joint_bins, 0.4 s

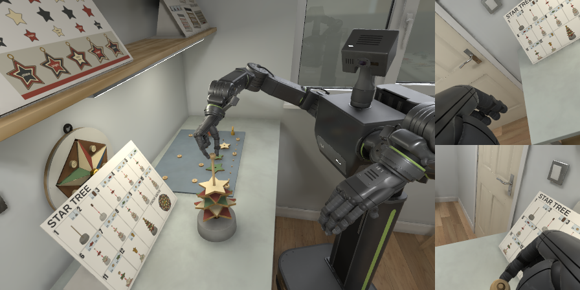R joints 115 18 -100 79 -71 47 -129, 572 89 300, -18 47 -87, 94 35 0, 8, tips 13 25 105, 13 53 106, 5 38 53, -8 36 47, -18 35 43. L joints 43 119 -16 112 115 -72 12, 363 438 345, 0 0 -100, -100 0 0, 81, tips 13 10 103, 18 -89 104, 3 -90 105, -11 -90 102, -24 -88 86. Torso joints 694. Base. Camera 635 746 704, -11 -86 -49, -99 15 -5

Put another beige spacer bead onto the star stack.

114 132 114 145 106 105 143 0 128 128 128 128 128 128 128 128 128 128 128 128 128 128 128 128 128 128 128 128 128 128 255 128 128 128 128 128 128 128 128 128 128 128 128 128 128 128 128 128 128 128
